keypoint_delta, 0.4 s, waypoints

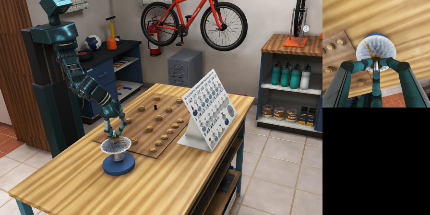R -252 672 1125, 0 100 0, -99 0 -17, 21, tips 0 -19 152, 16 9 153, -16 9 152. Base. Camera 849, -3 45 89, 100 7 0

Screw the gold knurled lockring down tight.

R499507499500501488500501517t500500500i500500500m500500500
